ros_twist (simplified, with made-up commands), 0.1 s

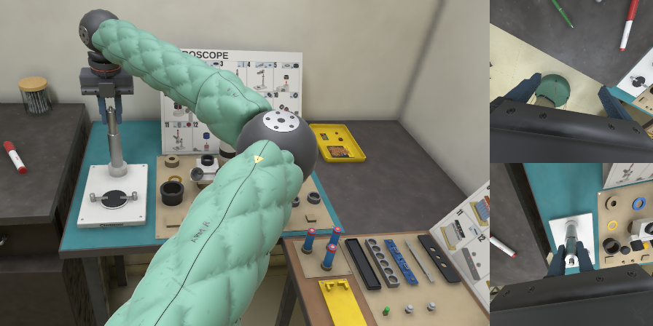R 924 -54 177, 0 0 -100, 28 -96 0, 21. L 671 239 255, 0 0 -100, 50 -87 0, 110. Camera 117 -381 680, 81 0 -59, 7 -99 10

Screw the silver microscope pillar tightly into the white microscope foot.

right_twist: {linear: {x: 0.004, y: -0.003, z: -0.002}, angular: {x: 0.00, y: 0.00, z: -2.01}}
right_gripper: {position: 0.000}
left_twist: {linear: {x: 0.000, y: 0.000, z: 0.000}, angular: {x: 0.00, y: 0.00, z: 0.00}}
left_gripper: {position: 0.110}
